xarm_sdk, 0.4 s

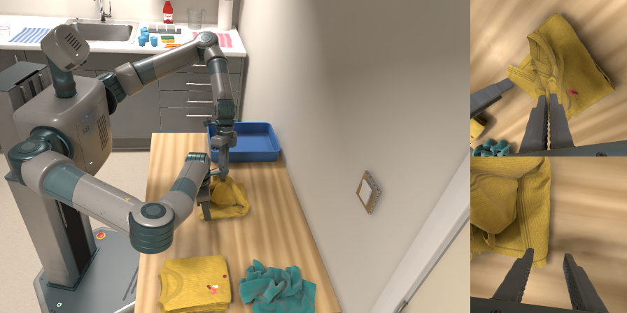R 538 -26 839, 13 13 -98, 29 -95 -9, 47. L 569 109 917, 9 -30 -95, 33 91 -25, 5. Base. Camera 704 -914 1798, -7 79 -61, 98 16 8
right.set_servo_cartesian([538.1, -26.1, 839.1, -174.6, -9.1, 15.9])
right.set_gripper_position(313)
left.set_servo_cartesian([569.0, 109.5, 917.2, -165.1, 10.1, 162.7])
left.set_gripper_position(31)
base.move(0.0, 0.0, 0.0)

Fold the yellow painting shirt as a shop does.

right.set_servo_cartesian([533.5, -15.8, 812.8, -179.6, -9.9, 16.2])
left.set_servo_cartesian([569.0, 109.3, 917.3, -165.1, 10.2, 162.7])
left.set_gripper_position(23)
